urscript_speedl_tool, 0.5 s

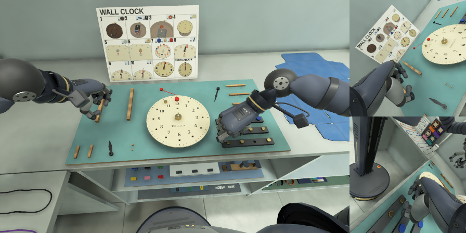R 179 470 257, 0 100 0, -92 0 -39, 10, tips 18 29 106, 18 65 107, 7 43 74, -10 40 66, -21 39 59. L -220 378 306, 0 100 0, -36 0 -93, 11, tips 17 -29 107, 18 -65 108, 7 -44 74, -10 -41 66, -21 -39 60. Camera 518, 0 80 60, 100 0 0

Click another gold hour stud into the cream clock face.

speedl(in_tool([0.003, -0.002, 0.043, -0.01, -0.01, -0.05]), a=5) # right
rq_move(229) # right
set_thumb([0.000, 0.000, 0.000]) # right
set_index([0.000, 0.000, 0.000]) # right
set_middle([0.000, 0.000, 0.000]) # right
set_ring([0.000, 0.000, 0.000]) # right
set_little([0.000, 0.000, 0.000]) # right
speedl(in_tool([0.000, 0.000, 0.000, 0.00, 0.00, 0.00]), a=5) # left
rq_move(226) # left
set_thumb([0.000, 0.000, 0.000]) # left
set_index([0.000, 0.000, 0.000]) # left
set_middle([0.000, 0.000, 0.000]) # left
set_ring([0.000, 0.000, 0.000]) # left
set_little([0.000, 0.000, 0.000]) # left
